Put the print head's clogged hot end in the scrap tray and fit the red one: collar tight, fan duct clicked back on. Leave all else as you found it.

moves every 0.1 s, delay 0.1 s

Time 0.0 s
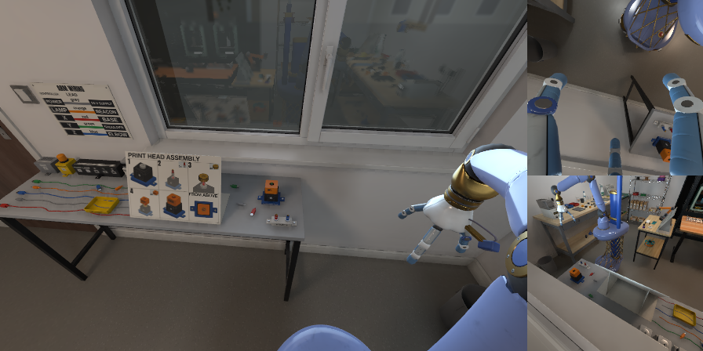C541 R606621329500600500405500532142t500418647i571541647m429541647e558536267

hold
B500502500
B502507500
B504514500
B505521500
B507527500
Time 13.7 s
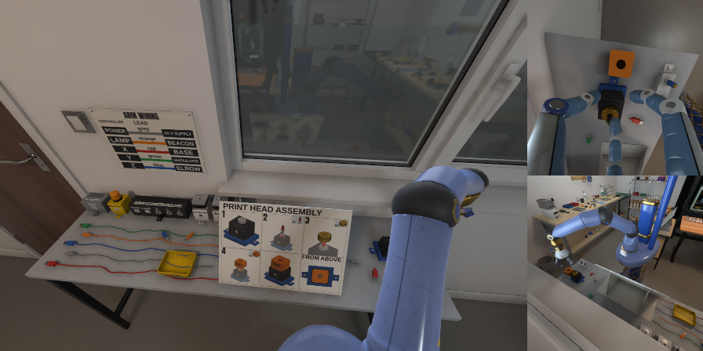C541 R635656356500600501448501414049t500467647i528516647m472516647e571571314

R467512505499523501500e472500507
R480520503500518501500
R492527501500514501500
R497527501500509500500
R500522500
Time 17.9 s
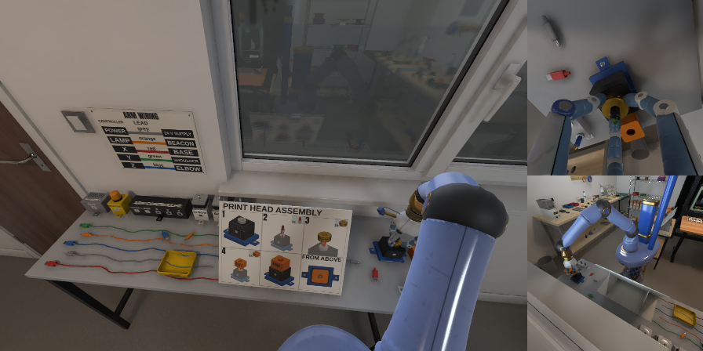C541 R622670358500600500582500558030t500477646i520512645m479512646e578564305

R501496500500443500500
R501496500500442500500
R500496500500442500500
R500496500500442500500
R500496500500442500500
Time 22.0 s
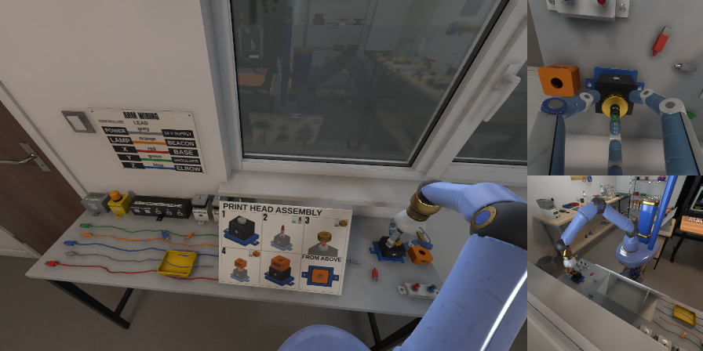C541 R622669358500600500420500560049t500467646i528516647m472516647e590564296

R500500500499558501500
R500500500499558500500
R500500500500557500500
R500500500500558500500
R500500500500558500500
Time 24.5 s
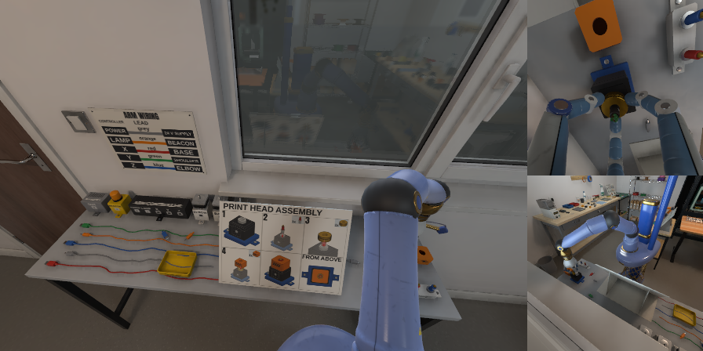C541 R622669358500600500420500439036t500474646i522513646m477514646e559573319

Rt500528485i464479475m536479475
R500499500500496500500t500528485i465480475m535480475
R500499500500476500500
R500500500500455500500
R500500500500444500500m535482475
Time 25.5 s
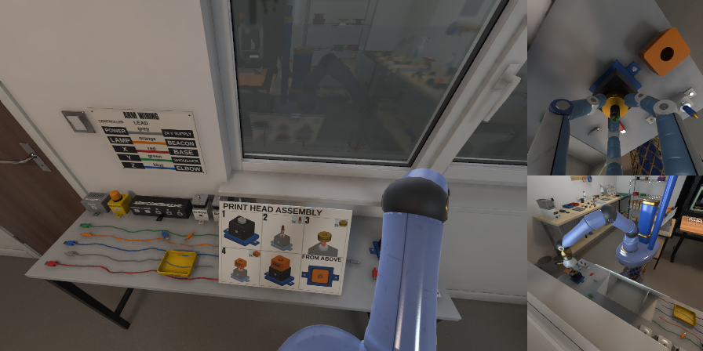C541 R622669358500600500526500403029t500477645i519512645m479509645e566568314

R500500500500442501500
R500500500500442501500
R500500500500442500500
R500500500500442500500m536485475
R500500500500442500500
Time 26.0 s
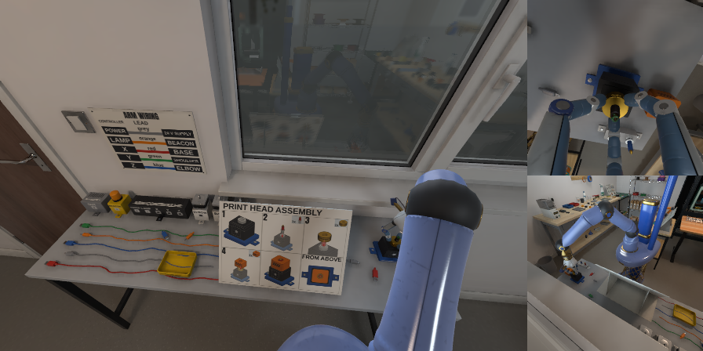C541 R622669358501600500597499477029t500477645i520511645m479510645e572565309

R500500500500442500500
R500500500500442500500
R500500500500442500500
R500500500500443500500
R500500500500442500500
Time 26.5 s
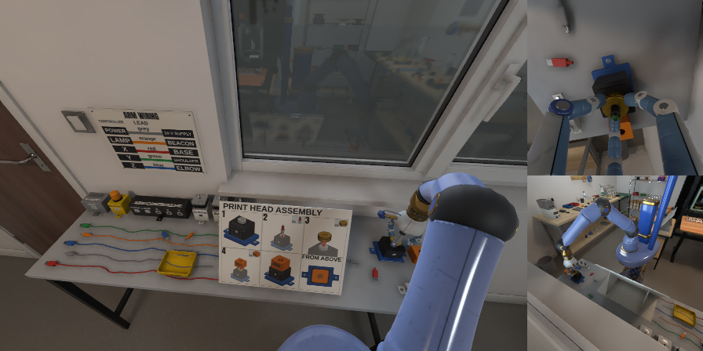C541 R622669358501600500568499574029t500477645i520511645m480510645e579563303

R500500500500442500500
R500500500500442500500
R500500500500442500500
R500500500500442499500
R500500500500442499500
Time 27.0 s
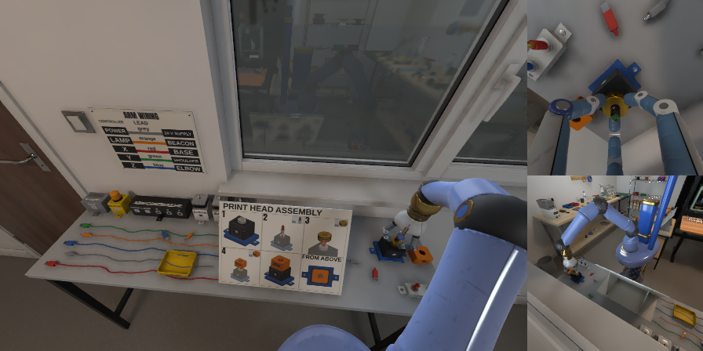C541 R622669358500600500468500595029t500477645i520511645m480511645e587564299

R500500500500443499500
R500500500500442500500
R500500500501442500500
R500500500501442500500
R500500500501442499500
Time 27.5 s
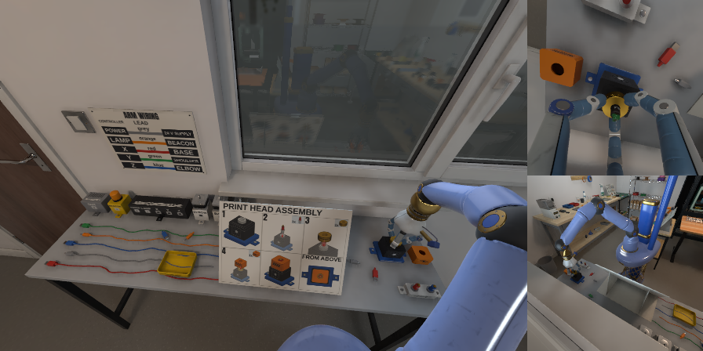C541 R622669358500600500404500529029t500478645i520511645m480511645e594566294

R500500500501442499500
R500500499501442500500m536485475
R500500499500442500500
R501500500501446500500
R501500500501466500500
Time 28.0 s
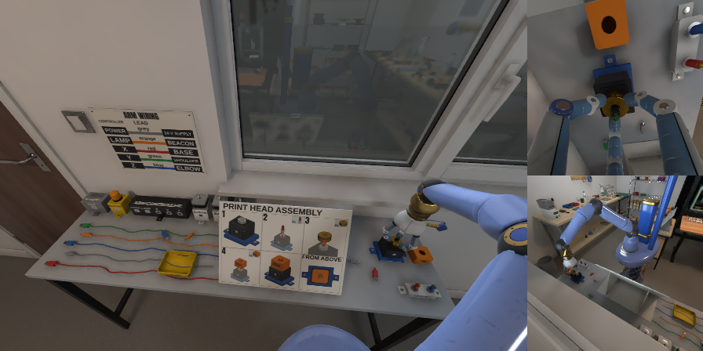C541 R622669358500600499436500423029t500478645i520511645m480511645e600569290

R501500500501487500500
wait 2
Rt500520490i473485483m528487483
Rt500507497i490494496m511496496
Rt500499500i500500501m500500501
Rt500499500i501500500m499500500
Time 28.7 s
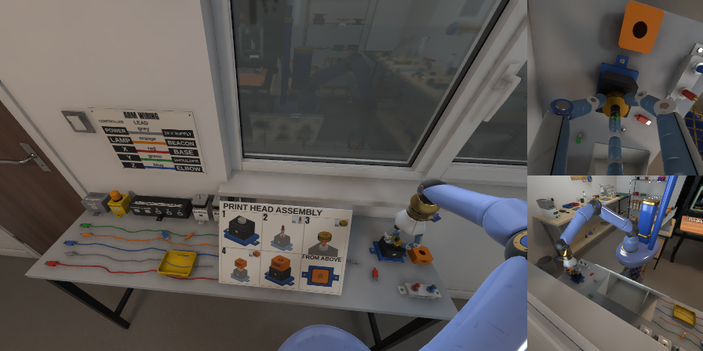C541 R622669358500600500463500407031t500477645i521511645m479511645e602570289

Rt500498500i501500500m499501500
Rt500498500i502501499m499501499
Rt500496500i503502500m498502499
hold
Rt500499500i502501500
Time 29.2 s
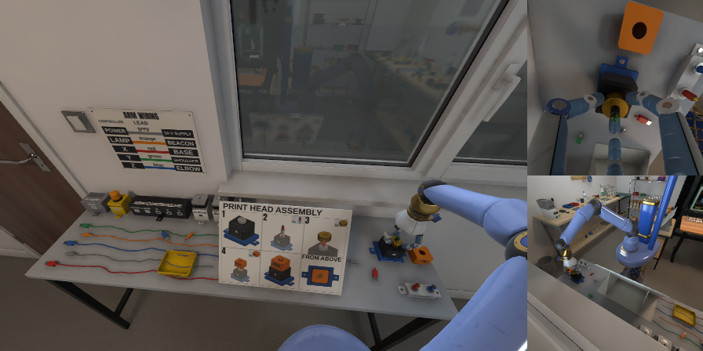C541 R622669358500600500463500407039t500473645i524513645m476513645e602570288

Ri502501500m499501500
R499500500500504500500t500498501i502502501m498501501
R499500500500524500500t500497501i503502501m497502501
R500499500500545500500t500496501i502502501
R500499499499556501500
R500500500499558501500i501501500
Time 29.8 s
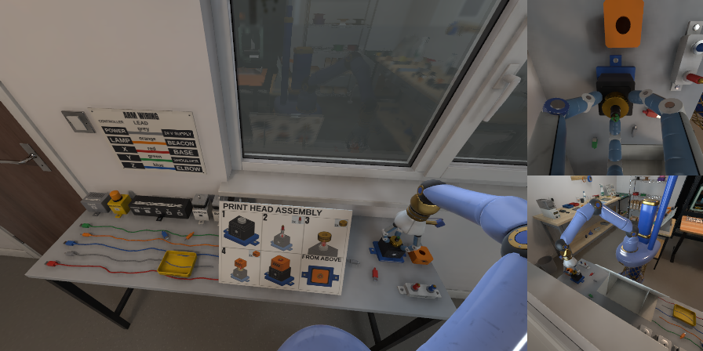C541 R622669358500600500434500425046t500470646i527515646m473515646e600569290

R500500500500558500500
R500499500500558500500
R500499500500558500500
R500500500499558500500
R500500500499557501500
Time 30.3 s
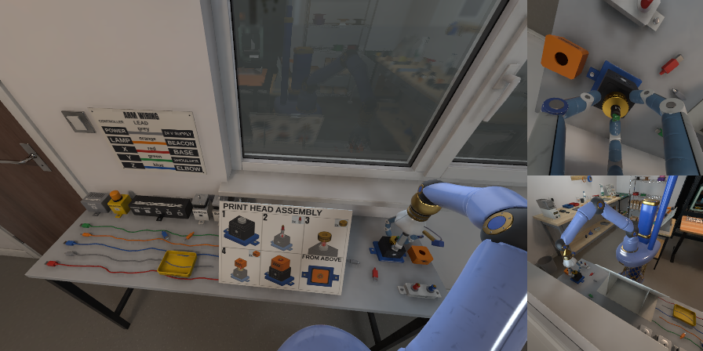C541 R622669358500600501402500521048t500468646i528516646m472516646e593565294

R500500500500557501500
R500500500500558500500
R500499500499558500500
R500500500499558500500
R500500500500558500500
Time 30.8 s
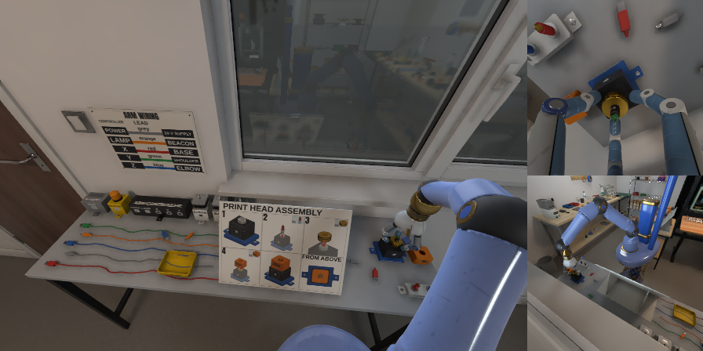C541 R622669358500600500471500596048t500468646i528516646m472516646e586564299

R500500500500558500500
R500500499500558501500
R500500500500558501500
R500500500500558500500
R499500500499557500500
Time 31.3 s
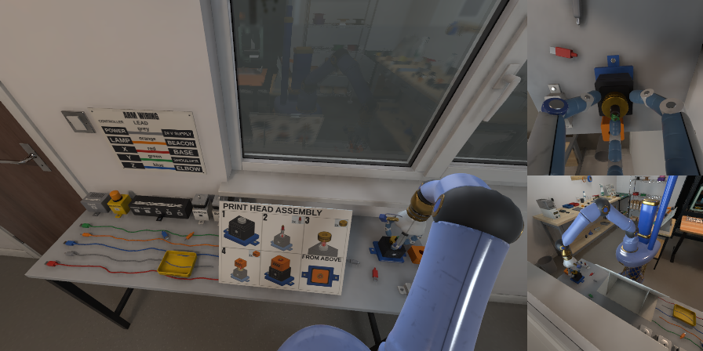C541 R622669358500600500570500571048t500468646i528516646m472516646e579564304

R499500500499557500500
R500500500500558500500
R500499500500558500500
R500499499500558500500
R500500500500558500500
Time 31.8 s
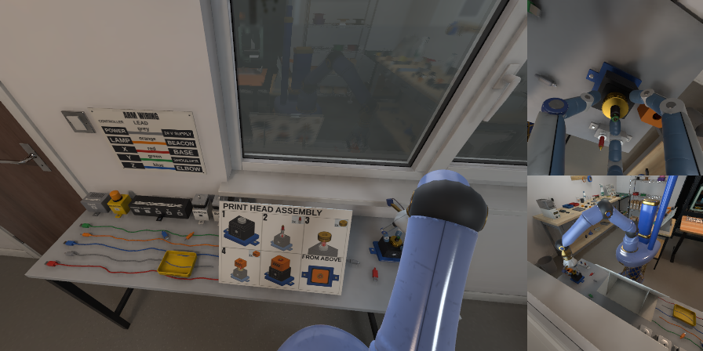C541 R622669358500600500596500474048t500468646i528516646m472516646e572565309

R500500500500558500500
R500500500500557500500
R500500500499557500500
R500500500499558500500t500501500i498499500m501499500
R500500500500558500500t500503499i495497499m505497499
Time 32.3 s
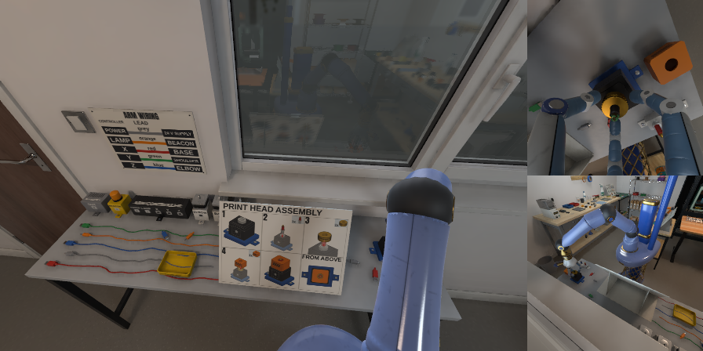C541 R622669358500600500534500406048t500468646i528516646m472516646e566568314

R499500499500558500500t500501500i499499500m501500500
R500500500500558500500t500504499i494497498m506497498
R500500500499554500500t500510497i487493495m512493495
R500500500499534500500t500503501i497498501m502498501
R500500500500513500500t500501502i503502502m497501503
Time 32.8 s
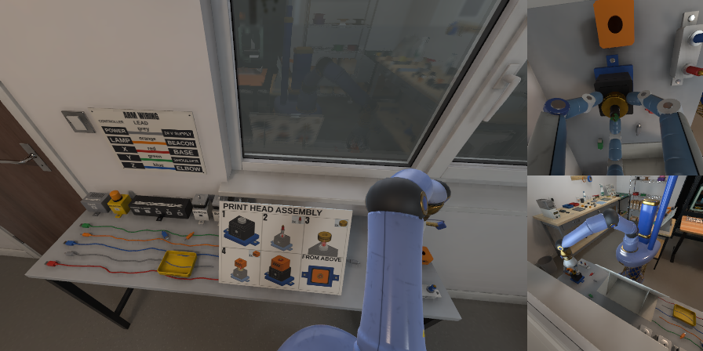C541 R622669358500600500428500431036t500473645i522513645m478513644e560572318

Rt500504499i492496497m506496498
Rt500517492i477487487m522487488
Rt500523489i471483483m528484483
R500499500500495500500t500521490m526485485
R500499500500476500500
